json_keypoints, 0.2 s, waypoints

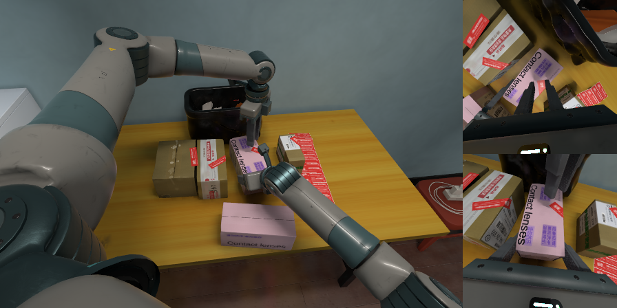R 603 335 44, 41 54 -73, 80 -60 1, 93. L 666 394 134, -1 0 -100, 98 19 -1, 28. Camera 120 54 709, 55 44 -71, 62 -78 0
{"right": {"points": [553.5, 269.8, 131.4, 557.3, 368.7, 43.2, 647.8, 301.6, 43.9]}, "left": {"points": [667.3, 393.8, 253.6, 689.5, 398.3, 133.4, 642.9, 389.1, 133.8]}}

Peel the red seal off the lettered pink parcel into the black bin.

{"right": {"points": [553.8, 270.1, 131.2, 561.6, 365.8, 42.9, 643.9, 304.8, 43.5]}, "left": {"points": [666.4, 393.5, 249.5, 689.7, 398.4, 129.5, 643.0, 389.2, 129.5]}}
